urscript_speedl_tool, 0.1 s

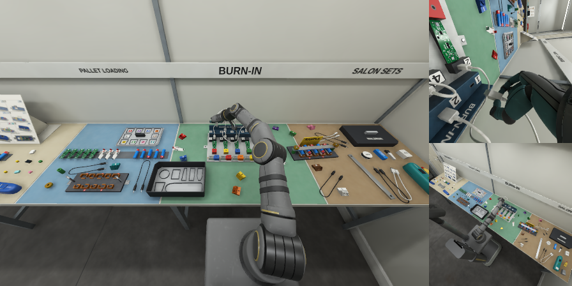R 12 584 700, 0 79 61, -100 0 0, 5, tips 15 26 90, 16 50 92, 5 38 53. Base. Head 0 48. Camera 698, 0 74 67, 100 0 0

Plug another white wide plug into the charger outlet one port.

speedl(in_tool([0.045, 0.021, 0.063, 0.00, 0.00, 0.00]), a=5)
rq_move(255)
set_thumb([0.000, 0.000, 0.000])
set_index([0.000, 0.000, 0.000])
set_middle([0.000, 0.000, 0.000])
set_base([0.000, 0.000, 0.00])
set_head([0.00, 0.00])
